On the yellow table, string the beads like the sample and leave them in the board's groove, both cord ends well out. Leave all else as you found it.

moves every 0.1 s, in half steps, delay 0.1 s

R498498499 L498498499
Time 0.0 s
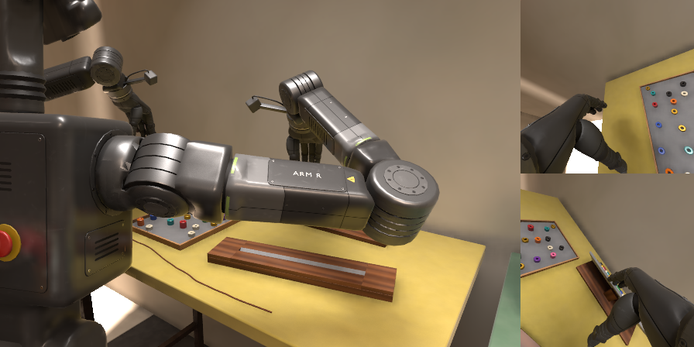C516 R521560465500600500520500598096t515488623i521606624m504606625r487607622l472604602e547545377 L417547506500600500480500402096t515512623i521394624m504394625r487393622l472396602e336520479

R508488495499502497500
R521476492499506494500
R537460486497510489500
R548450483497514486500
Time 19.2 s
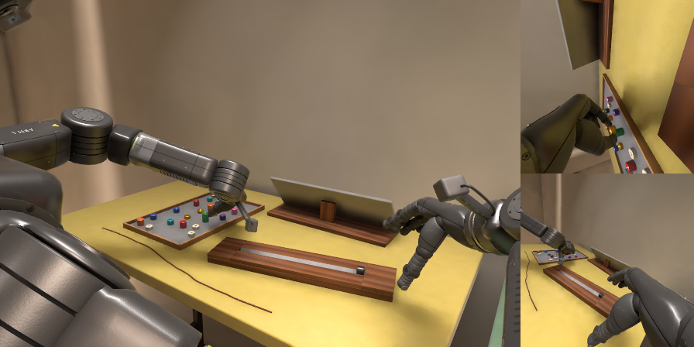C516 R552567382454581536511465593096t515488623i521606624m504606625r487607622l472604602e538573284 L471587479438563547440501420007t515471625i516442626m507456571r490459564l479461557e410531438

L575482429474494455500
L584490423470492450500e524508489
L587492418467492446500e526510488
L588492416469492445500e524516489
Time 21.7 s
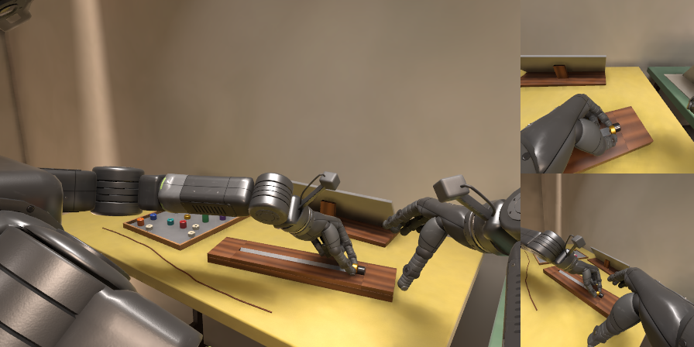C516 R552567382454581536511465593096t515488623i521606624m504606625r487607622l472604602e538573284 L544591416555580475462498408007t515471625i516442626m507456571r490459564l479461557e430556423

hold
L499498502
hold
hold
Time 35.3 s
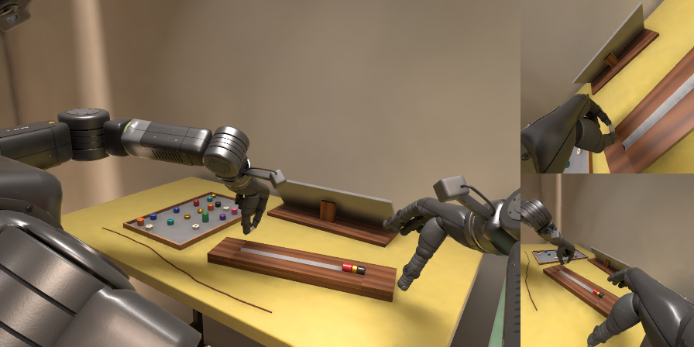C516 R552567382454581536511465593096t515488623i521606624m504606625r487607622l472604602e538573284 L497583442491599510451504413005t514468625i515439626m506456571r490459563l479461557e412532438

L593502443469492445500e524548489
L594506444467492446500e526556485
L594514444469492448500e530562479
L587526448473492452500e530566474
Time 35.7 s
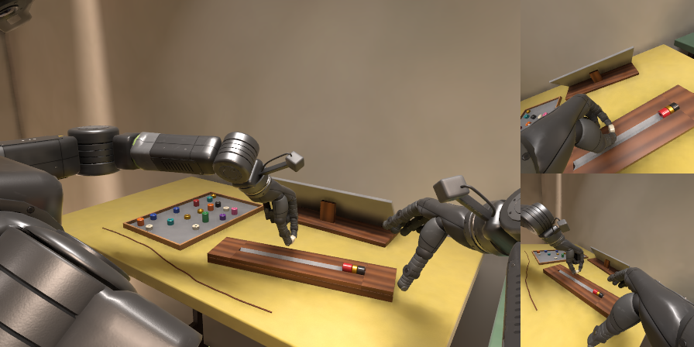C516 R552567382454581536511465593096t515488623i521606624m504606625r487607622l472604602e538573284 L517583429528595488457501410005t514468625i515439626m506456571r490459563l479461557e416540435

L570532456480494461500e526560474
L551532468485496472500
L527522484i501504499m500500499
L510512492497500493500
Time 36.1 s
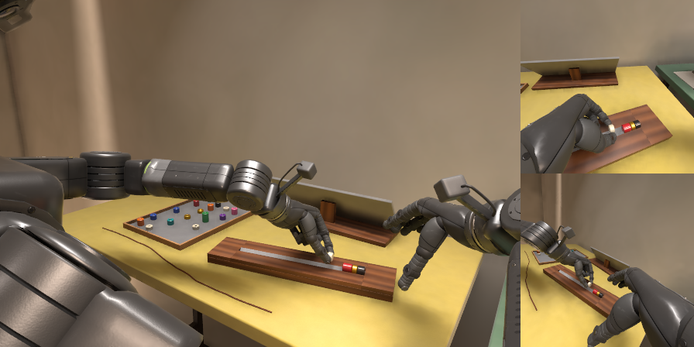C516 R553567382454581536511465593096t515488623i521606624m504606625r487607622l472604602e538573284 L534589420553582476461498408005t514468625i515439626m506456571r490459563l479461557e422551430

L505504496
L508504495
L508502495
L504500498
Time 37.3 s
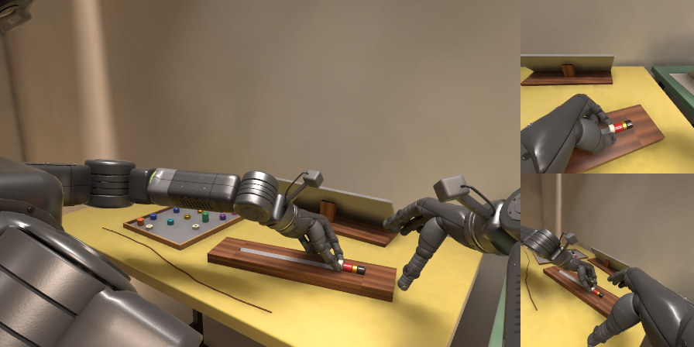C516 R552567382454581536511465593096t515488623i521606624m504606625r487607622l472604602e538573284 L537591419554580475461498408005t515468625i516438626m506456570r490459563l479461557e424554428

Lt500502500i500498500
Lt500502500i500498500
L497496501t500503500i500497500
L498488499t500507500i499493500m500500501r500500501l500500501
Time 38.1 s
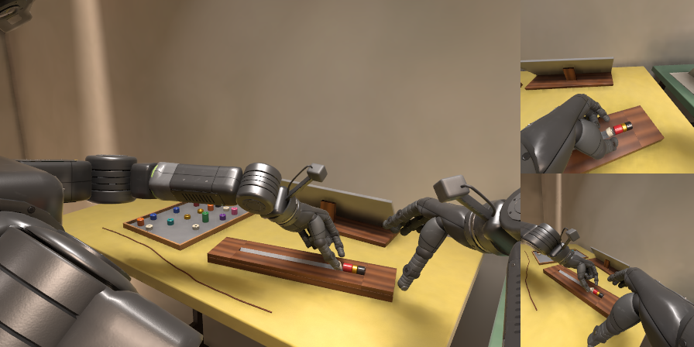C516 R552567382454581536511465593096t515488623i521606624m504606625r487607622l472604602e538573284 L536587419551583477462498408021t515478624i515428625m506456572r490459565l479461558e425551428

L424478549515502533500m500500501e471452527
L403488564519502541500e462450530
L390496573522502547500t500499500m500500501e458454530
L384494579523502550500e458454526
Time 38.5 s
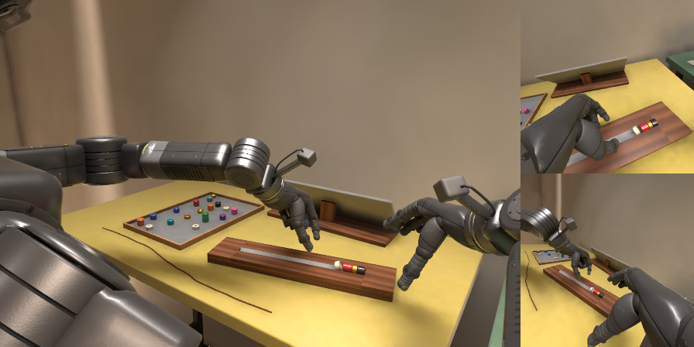C516 R552567382454581536511465593096t515488623i521606624m504606625r487607622l472604602e538573284 L523583428534593485461499408023t515479624i515427626m506456573r490459566l479461559e419542434

L383496578524504553500e458458521
L381496576524504553500e461462518
L382498575524504553500e462466516
L383500578525502551500e463472514
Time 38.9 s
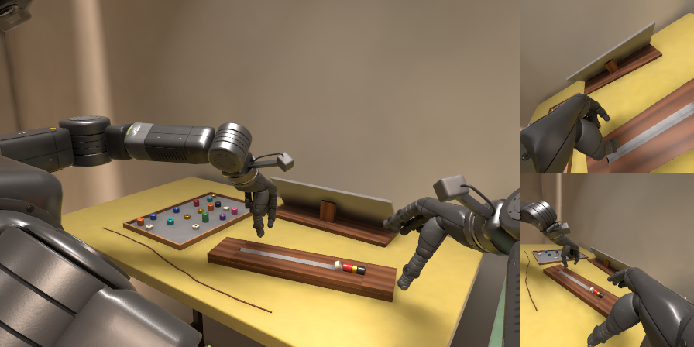C516 R552567382454581536511465593096t515488623i521606624m504606625r487607622l472604602e538573284 L499583444500600500459500409022t515478624i515427626m506456574r490459566l479461559e410533438

L383502578525502551500e464476513
L386502577525502551500e463478510
L384502576525502551500e463482510
L383504578525502551500e461486509
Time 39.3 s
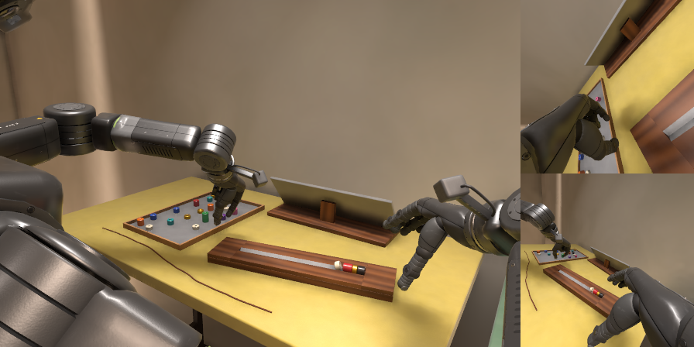C516 R552567382454581536511465593096t515488623i521606624m504606625r487607622l472604602e538573284 L474583460466593517457501410022t515478624i515427626m506456574r490459566l479461559e401528441

L385508574523504550500e461490509
L395518569522504544500e467498508
L406528559518502539500e474508507
L433532543514500527500e485514505
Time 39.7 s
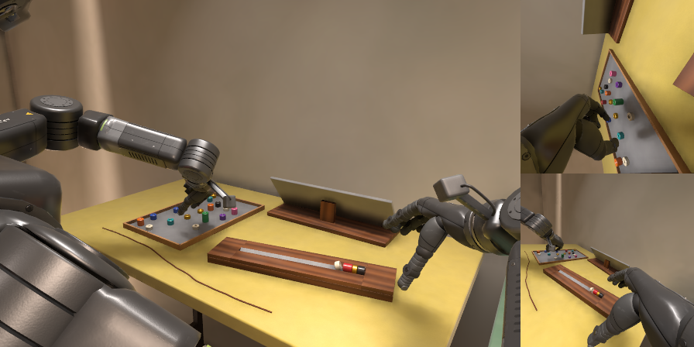C516 R552567382454581536511465593096t515488623i521606624m504606625r487607622l472604602e538573284 L451585476439573531455500411022t515478624i515427626m506456574r490459566l479461559e393526443

L457532527510500518500
L478522512
L491512504502500504500
hold
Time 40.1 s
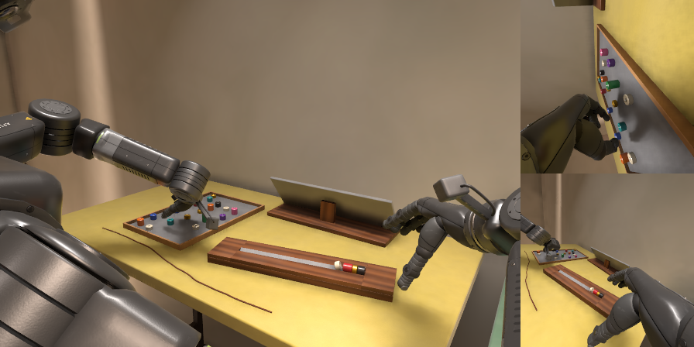C516 R552567382454581536511465593096t515488623i521606624m504606625r487607622l472604602e538573284 L441590482429560536455500411022t515478624i515427626m506456574r490459566l479461559e391529444

hold
hold
L498514499t500498500i500504499
L498530499t500496500i500507499
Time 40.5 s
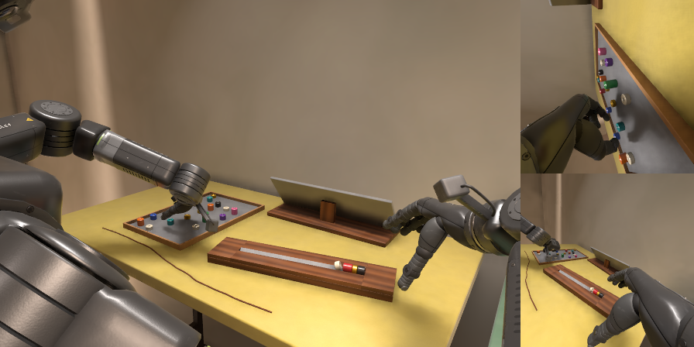C516 R552567382454581536511465593096t515488623i521606624m504606625r487607622l472604602e538573284 L441591482429560536455500411022t515478624i515427626m506456574r490459566l479461559e391529444

L498532499t500496500
L498522499t500496500
Lt500497500i500503500
Lt500497500
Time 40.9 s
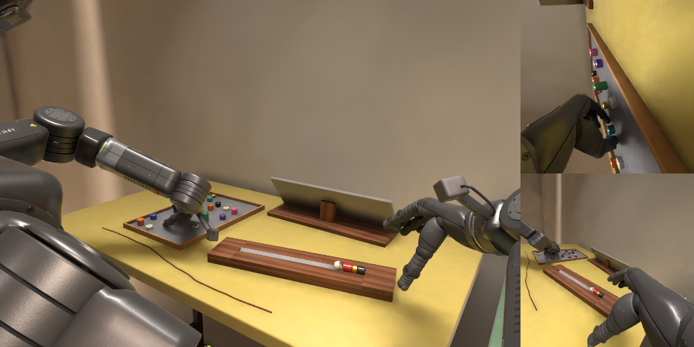C516 R552567382454581536511465593096t515488623i521606624m504606625r487607622l472604602e538573284 L441596482429560536455500411014t515474624i515433625m506456574r490459566l479461559e392532444

Lt501496500i500503500
Lt500496500i500504500
Lt500496500
L496498500t500496500i500504500
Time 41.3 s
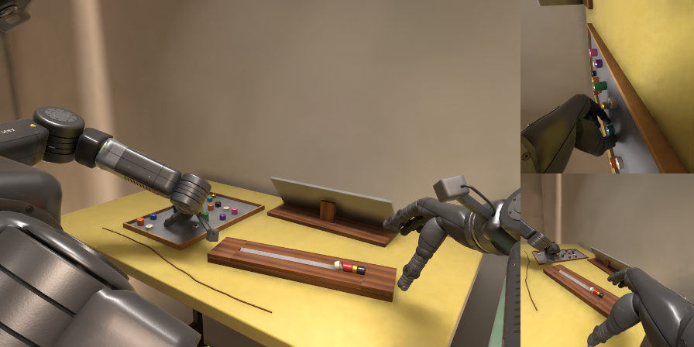C516 R552567382454581536511465593096t515488623i521606624m504606625r487607622l472604602e538573284 L441596482429560536455500411009t514470624i515436625m506456574r490459566l479461559e392532444

L496482500t501496500i501505500
L498464499498500499500t501496500i501506500
L509440494497500493500t500497499i500503499e494466499
L522432483495500490500m500500498r500500498l500500499e498462496
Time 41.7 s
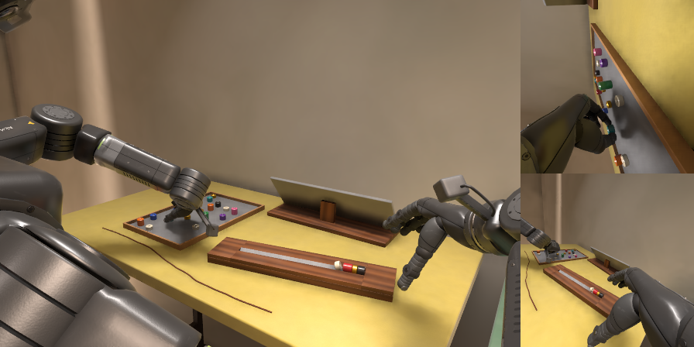C516 R552567382454581536511465593096t515488623i521606624m504606625r487607622l472604602e538573284 L441592482429561536455500411005t515468625i516439626m506456574r490459566l479461559e392531444

L544442468491500478500t500498499m500500497l500500498e508472495
L565466453484498469500r500500498e519492496
L584484442481498459500e527502495
L596490433478498453500e532508494
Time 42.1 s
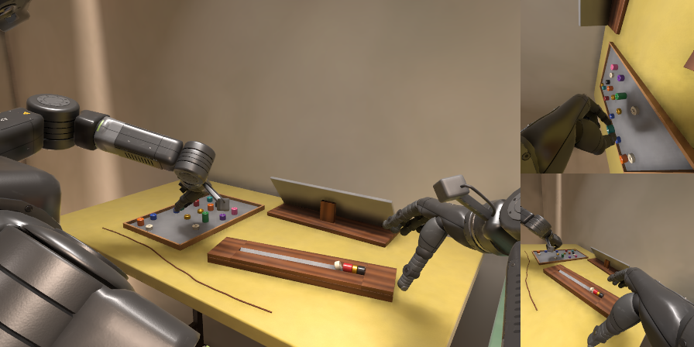C516 R552567382454581536511465593096t515488623i521606624m504606625r487607622l472604602e538573284 L452583475440574530456500410006t515468624i515439625m506456572r490460564l478461558e392526443

L601492429477498450500e532514494
L602492427475496449500e533518492
L600494428475496449500e533520492
L600494428475496449500e531522491
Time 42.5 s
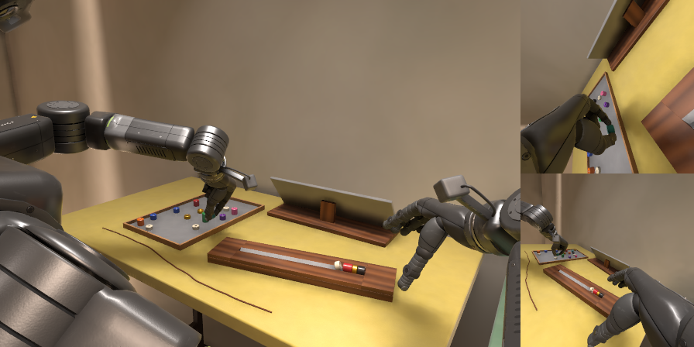C516 R552567382454581536511465593096t515488623i521606624m504606625r487607622l472604602e538573284 L473583460468593516458501409006t515468624i515439625m506456571r490460564l478461558e399528442

L599498430477498450500e531528491
L599496430477498450500e531532491
L600498428477498450500e532536490
L599498430475498449500e534540488
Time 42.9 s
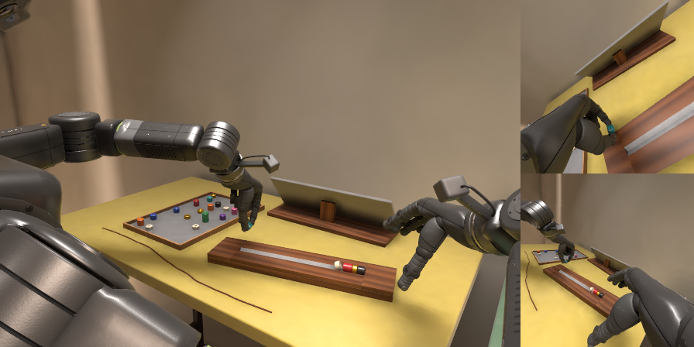C516 R552567382454581536511465593096t515488623i521606624m504606625r487607622l472604602e538573284 L495583445502600499459500409006t515468624i515439625m506456571r490460564l478461558e405533440

L599500430475498449500e533544485
L600504428475496449500e539550480
L599516430479496451500e542558474
L593526435481498455500e542562470
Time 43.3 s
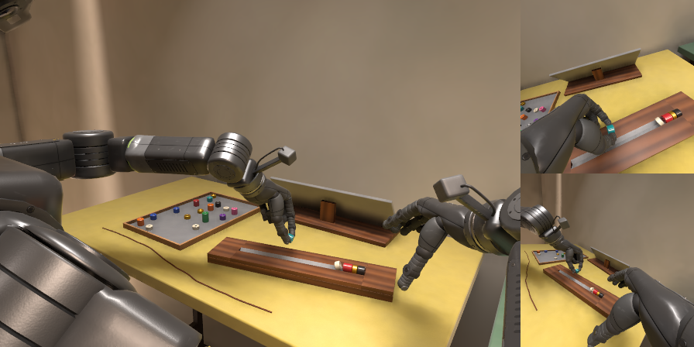C516 R552567382454581536511465593096t515488623i521606624m504606625r487607622l472604602e538573284 L517583431535592484461498408006t515468624i515439625m506456571r490460564l478461558e412541437

L575534448485498464500e535558470
L553530465490498475500
L529522480495500485500
L511512490497500493500
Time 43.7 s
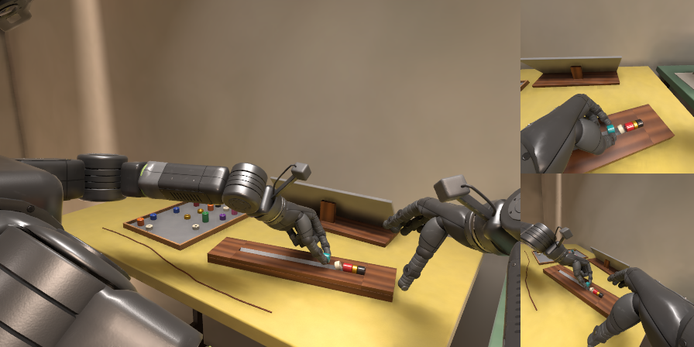C516 R553567382454581536511465593096t515488623i521606624m504606625r487607622l472604602e538573284 L532589421554581476462498408006t515468624i515439625m506456571r490460564l478461558e419552432

L505504496
L508502495t501497499i500501499m500501499r500500499l501500499
L508500495
L504500498
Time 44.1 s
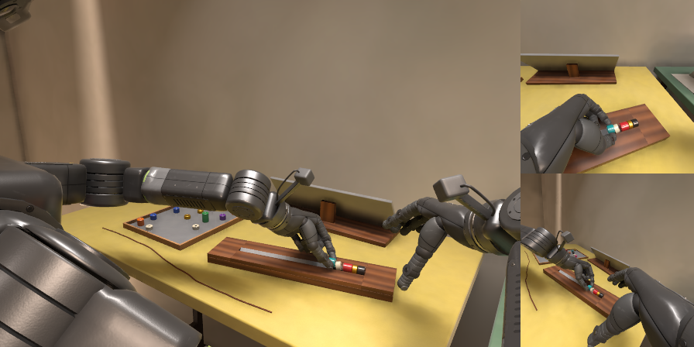C516 R552567382454581536511465593096t515488623i521606624m504606625r487607622l472604602e538573284 L534591420555580475462497408006t515468624i515438625m506456571r490460563l479461557e421554430

hold
hold
hold
hold
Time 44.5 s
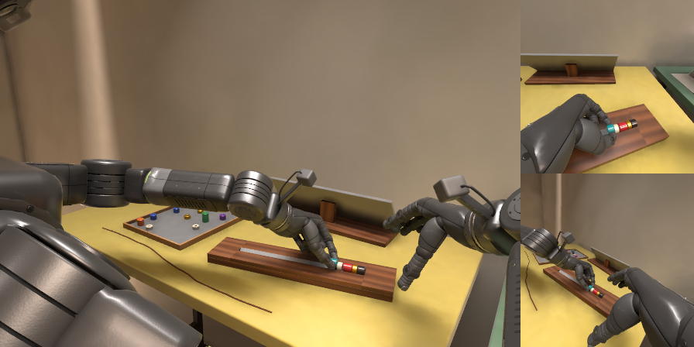C516 R552567382454581536511465593096t515488623i521606624m504606625r487607622l472604602e538573284 L535591420555580475462498408005t515468624i515438625m506457571r490460563l479461557e422554430

L498498499502500504500t500498500i500502500
L498496499505500508500t500499500i500501500
Lt500501500i500499500
Lt500501500
Lt500502500i500498500
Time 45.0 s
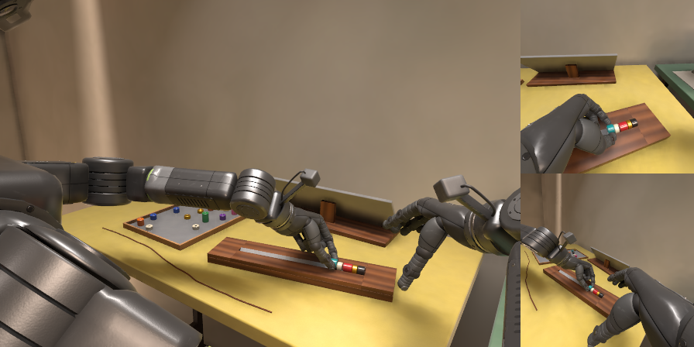C516 R552567382454581536511465593096t515488623i521606624m504606625r487607622l472604602e538573284 L535591420552582477462498408006t515468624i515437625m506457571r490460563l479461557e423553429

L498496499t500503500i500497500
L498488499t500507500i500494500m500500501r500500501
L497476501t500508500i499493500m500500502r500500502l500500502
L487462509502500504500m500500502
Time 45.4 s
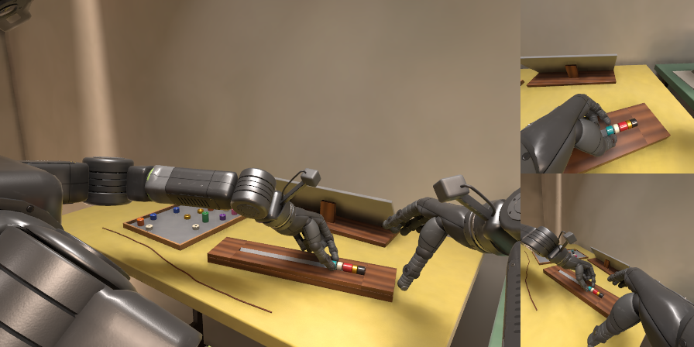C516 R552567382454581536511465593096t515488623i521606624m504606625r487607622l472604602e538573284 L535590420552582477462498408012t515472624i516434625m506457571r490460563l479461557e423553429

L474458519505502510500m500500502r500500502
L453464537509502522500t500502500i500498500m500500502l500500501e486452519
L433478557515502533500i500499500e476448523
L415488574519502541500e471450524
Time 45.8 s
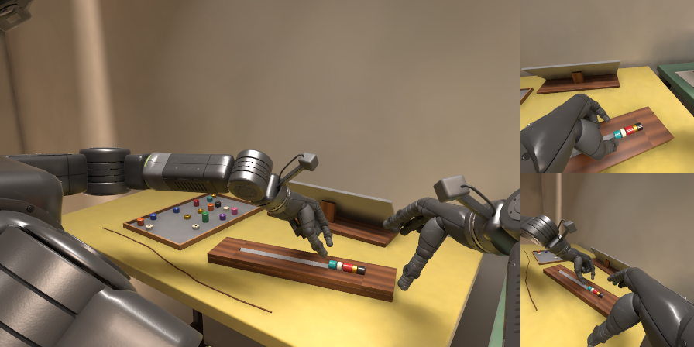C516 R552567382454581536511465593096t515488623i521606624m504606625r487607622l472604602e538573284 L530584423546586479461498408020t515478624i515428625m506457573r491460565l479461559e421547432

L405494584522502547500e467454522
L398494587523502550500e469456519
L398494587525504551500e472460515
L399496585525504551500e474464512
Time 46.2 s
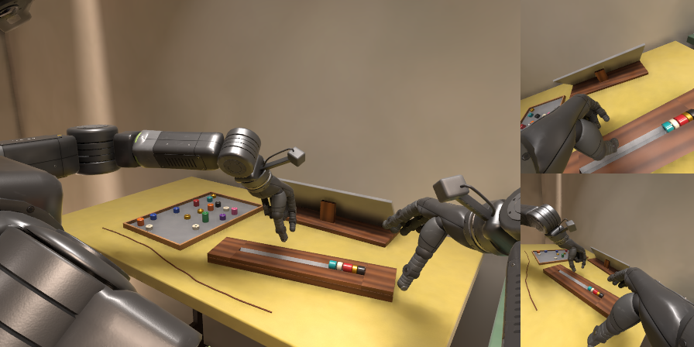C516 R552567382454581536511465593096t515488623i521606624m504606625r487607622l472604602e538573284 L511583440517598492461500408021t515479624i515428625m506457574r491460566l479461559e414537436

L400500588525502551500e475470510
L399500590525502551500e478474509
L398500587525502551500e479478508
L398500587525502551500e477480507
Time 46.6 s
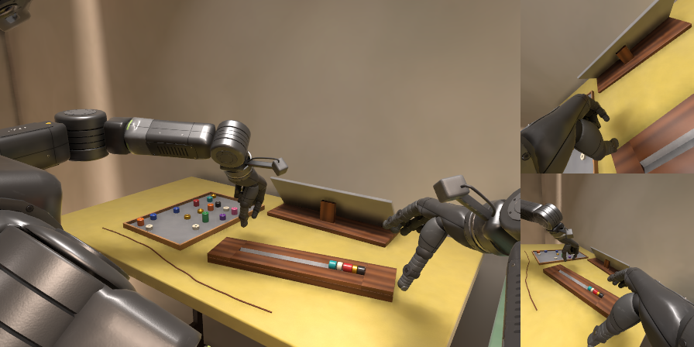C516 R552567382454581536511465593096t515488623i521606624m504606625r487607622l472604602e538573284 L490583458483598509458501409021t515479624i515428625m506457574r491460566l479461559e408531439

L399500585523504550500e481488507
L398506587523504550500e479492508
L398510587523502550500e480496506
L407518581522502544500e482504505
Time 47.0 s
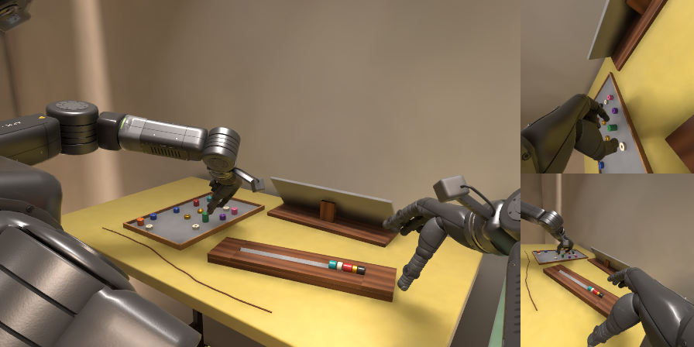C516 R552567382454581536511465593096t515488623i521606624m504606625r487607622l472604602e538573284 L469583476451584524456500410021t515479624i515428625m506457574r491460566l479461559e403528441

L420526568520502539500e488512504
L440534547515502528500
L462532530510502518500
L482522514
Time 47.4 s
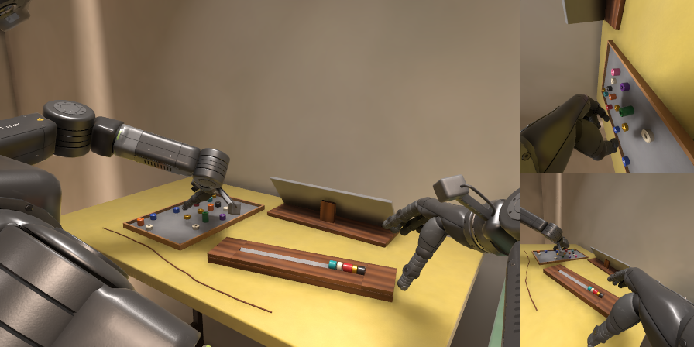C516 R552567382454581536511465593096t515488623i521606624m504606625r487607622l472604602e538573284 L452588490431564535455500411021t515479624i515428625m506457574r491460566l479461559e400529442

L492512505501500503500
hold
L498500499500500500500
hold
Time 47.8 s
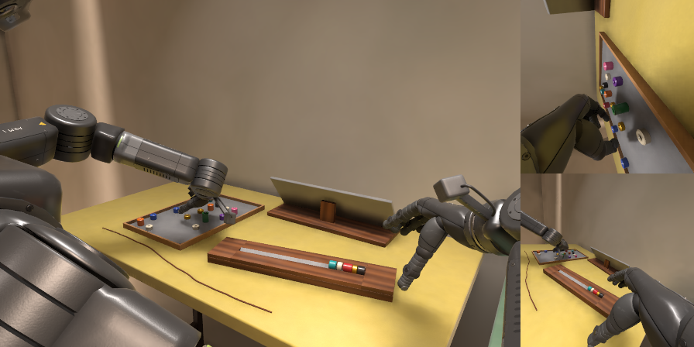C516 R552567382454581536511465593096t515488623i521606624m504606625r487607622l472604602e538573284 L450591492429560536455500411021t515479624i515428625m506457574r491460566l479461559e400531442

hold
L497514498t500495500i500504500
L497530498
L498532499t500495500i500505500
L498522499t500496500i500505500
